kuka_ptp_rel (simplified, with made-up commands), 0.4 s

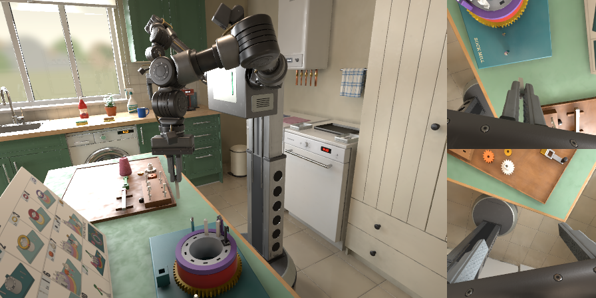R joints -38 146 61 137 -61 31 160, 372 -228 346, 0 0 -100, 50 -87 0, 110. L joints 111 46 -122 99 -72 8 17, 533 397 186, 4 5 -100, 84 -54 1, 8. Torso joints 845. Base. Camera 743 1053 482, -47 -83 -31, -86 50 -4

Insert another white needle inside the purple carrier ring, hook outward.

R: PTP_REL {A1 -0.01, A2 0.05, A3 0.00, A4 -0.06, A5 0.00, A6 0.02, A7 -0.01}
L: PTP_REL {A1 -1.44, A2 3.94, A3 -1.83, A4 -14.85, A5 -2.80, A6 1.64, A7 7.99}
L: GRIP(0.0)
